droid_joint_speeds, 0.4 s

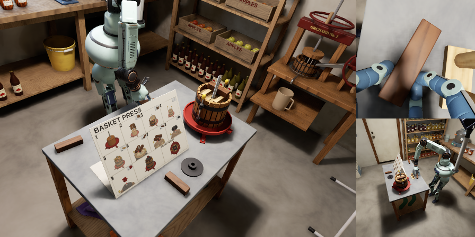R joints 32 56 107 56 36 -66, 401 -135 765, 11 46 -88, 95 -32 -4, 23, tips 0 -41 147, 6 4 147, -8 5 147. Torso joints 314. Base. Camera 1146 -897 1634, -42 62 -66, 74 66 15

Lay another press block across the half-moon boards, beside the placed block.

[0.00, -0.01, 0.01, 0.00, 0.00, 0.01, 0.89, 0.000, 0.027, -0.010, -0.032, -0.018, -0.026, 0.031, -0.019, -0.024, 0.000, 0.000, 0.000, 0.000]
